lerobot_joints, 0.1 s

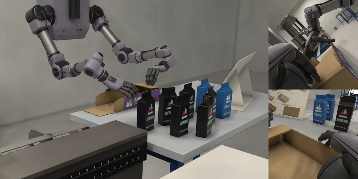R joints 24 -8 91 32 -80 -4, 585 -67 866, -12 54 -83, 94 34 8, 96, tips 16 -38 106, 29 132 105, 5 134 105, -19 133 102, -45 126 81. L joints 36 12 70 79 -94 -81, 594 157 886, 14 -52 -84, 1 85 -52, 17, tips 15 -30 125, 22 -60 124, 5 -64 125, -12 -64 122, -32 -64 109. Torso joints 426. Base. Camera 1880 -1418 1354, -65 72 -24, 74 67 3
{"right_j1.pos": 23.5, "right_j2.pos": -8.1, "right_j3.pos": 90.8, "right_j4.pos": 31.8, "right_j5.pos": -80.3, "right_j6.pos": -4.2, "right_grip.pos": 100, "right_thumb_x.pos": 15.8, "right_thumb_y.pos": -38.1, "right_thumb_z.pos": 106.4, "right_index_x.pos": 29.0, "right_index_y.pos": 132.1, "right_index_z.pos": 104.8, "right_middle_x.pos": 5.0, "right_middle_y.pos": 133.6, "right_middle_z.pos": 105.1, "right_ring_x.pos": -19.0, "right_ring_y.pos": 133.0, "right_ring_z.pos": 101.6, "right_little_x.pos": -45.1, "right_little_y.pos": 125.7, "right_little_z.pos": 80.7, "left_j1.pos": 36.1, "left_j2.pos": 12.2, "left_j3.pos": 69.8, "left_j4.pos": 79.4, "left_j5.pos": -94.0, "left_j6.pos": -81.4, "left_grip.pos": 17, "left_thumb_x.pos": 14.9, "left_thumb_y.pos": -30.0, "left_thumb_z.pos": 124.6, "left_index_x.pos": 21.6, "left_index_y.pos": -59.7, "left_index_z.pos": 124.3, "left_middle_x.pos": 5.0, "left_middle_y.pos": -63.7, "left_middle_z.pos": 125.4, "left_ring_x.pos": -12.2, "left_ring_y.pos": -63.6, "left_ring_z.pos": 122.0, "left_little_x.pos": -31.7, "left_little_y.pos": -64.2, "left_little_z.pos": 109.3, "t1.pos": 426.3, "forward.pos": 0.0, "left.pos": 0.0, "turn_left.pos": 0.0}

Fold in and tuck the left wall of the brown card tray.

{"right_j1.pos": 22.6, "right_j2.pos": -8.4, "right_j3.pos": 90.2, "right_j4.pos": 31.4, "right_j5.pos": -80.5, "right_j6.pos": -3.0, "right_grip.pos": 100, "right_thumb_x.pos": 13.8, "right_thumb_y.pos": -34.1, "right_thumb_z.pos": 109.3, "right_index_x.pos": 29.5, "right_index_y.pos": 132.1, "right_index_z.pos": 104.7, "right_middle_x.pos": 5.0, "right_middle_y.pos": 128.6, "right_middle_z.pos": 108.2, "right_ring_x.pos": -19.0, "right_ring_y.pos": 132.3, "right_ring_z.pos": 102.2, "right_little_x.pos": -44.0, "right_little_y.pos": 124.1, "right_little_z.pos": 83.3, "left_j1.pos": 33.8, "left_j2.pos": 9.3, "left_j3.pos": 76.2, "left_j4.pos": 69.1, "left_j5.pos": -94.7, "left_j6.pos": -82.0, "left_grip.pos": 20, "left_thumb_x.pos": 15.4, "left_thumb_y.pos": -30.7, "left_thumb_z.pos": 124.0, "left_index_x.pos": 22.1, "left_index_y.pos": -65.9, "left_index_z.pos": 126.3, "left_middle_x.pos": 5.0, "left_middle_y.pos": -63.6, "left_middle_z.pos": 125.8, "left_ring_x.pos": -12.6, "left_ring_y.pos": -63.5, "left_ring_z.pos": 122.0, "left_little_x.pos": -31.5, "left_little_y.pos": -64.1, "left_little_z.pos": 109.3, "t1.pos": 425.2, "forward.pos": 0.1, "left.pos": 0.0, "turn_left.pos": 0.0}
